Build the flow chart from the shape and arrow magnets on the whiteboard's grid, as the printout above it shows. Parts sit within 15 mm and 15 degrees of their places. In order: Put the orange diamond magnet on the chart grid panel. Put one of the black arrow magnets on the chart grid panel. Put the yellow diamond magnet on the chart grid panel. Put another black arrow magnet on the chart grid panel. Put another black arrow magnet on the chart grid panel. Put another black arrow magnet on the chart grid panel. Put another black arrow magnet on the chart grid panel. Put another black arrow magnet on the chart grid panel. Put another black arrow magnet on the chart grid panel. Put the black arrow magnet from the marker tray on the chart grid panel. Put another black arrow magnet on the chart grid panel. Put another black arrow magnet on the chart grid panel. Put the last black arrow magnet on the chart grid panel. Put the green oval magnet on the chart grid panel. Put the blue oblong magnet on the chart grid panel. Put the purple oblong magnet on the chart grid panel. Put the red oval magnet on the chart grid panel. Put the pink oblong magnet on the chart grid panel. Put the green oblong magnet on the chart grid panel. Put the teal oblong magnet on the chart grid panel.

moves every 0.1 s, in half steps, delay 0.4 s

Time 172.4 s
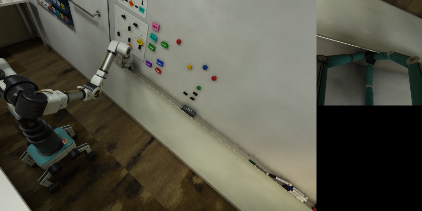C553 R484738518514590542433478571022t500482699i513509699m484509700e426721426

Rt500499500
Rt500503500i497497499m503498499
Rt500507498i491494497m508495496
Rt500508497i490493496m510494495
R498496498m509495497
R498486498t500507498i491493496m505497499
R498476498m503499500
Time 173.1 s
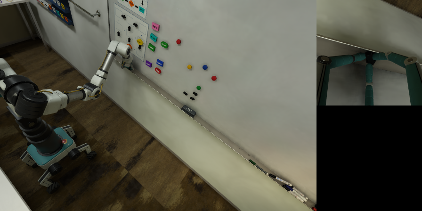C553 R483738518514590542433478570015t500486700i511507700m487507700e426721426

R498464500i491491496
R498462500t500504499i495491497m498502501
Ri497491498
hold
Rt500505498m500501500
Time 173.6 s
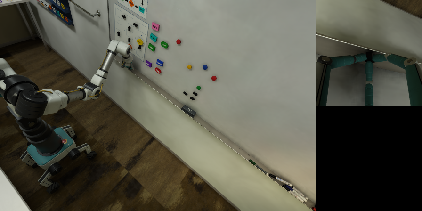C553 R484737518514590541433478571008t500488699i508508699m493504697e426720426

Ri497493498m502498499
hold
R496494499502502498500t500505499
R489488494511506492500t500504499m500501500
R481482485522512484500
